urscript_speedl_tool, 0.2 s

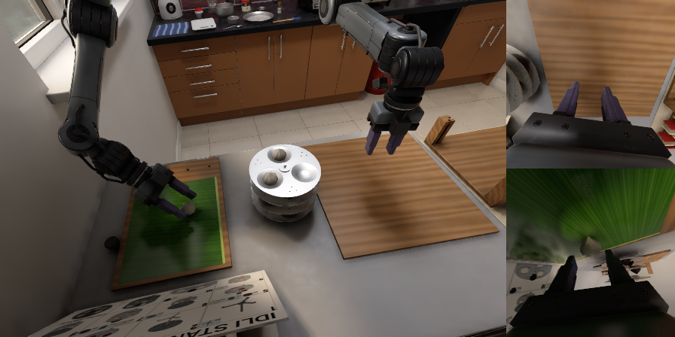R -210 535 370, 71 68 -19, 26 0 96, 54. L 300 436 456, 0 100 0, 100 0 -4, 42. Base. Camera 587, -4 74 68, 100 5 0

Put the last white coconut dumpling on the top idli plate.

speedl(in_tool([0.066, 0.020, 0.024, -0.13, -0.35, -0.14]), a=5) # right
rq_move(110) # right
speedl(in_tool([0.000, 0.000, 0.000, 0.00, 0.00, 0.00]), a=5) # left
rq_move(141) # left
set_base([0.000, 0.000, 0.00])
